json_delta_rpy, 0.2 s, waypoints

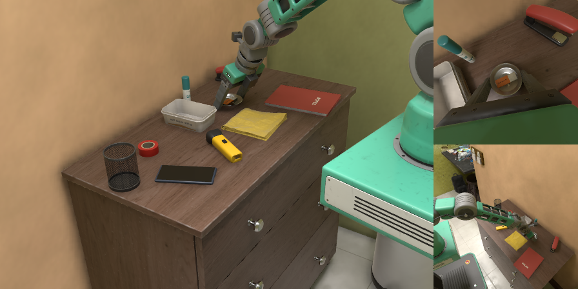R 728 -138 738, 50 -3 -87, -6 -100 0, 77. Camera -249 813 1396, 64 -58 -51, -69 -72 -4

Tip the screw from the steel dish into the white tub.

{"arm": {"position": {"x": 0.1, "y": 0.3, "z": 10.0}, "rotation": {"roll": 0.0, "pitch": 0.0, "yaw": 0.2}, "grip": 0.61}}
